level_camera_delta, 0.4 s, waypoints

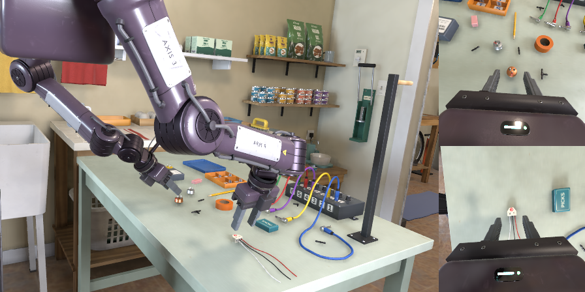R 97 389 911, -21 94 27, 79 0 61, 46. L -120 391 1149, 55 69 48, 66 0 -76, 52. Base. Camera 448, 2 20 98, 100 -8 0

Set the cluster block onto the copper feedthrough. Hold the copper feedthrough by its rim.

R500504499500500500500 L500502500500500500500 B500500500
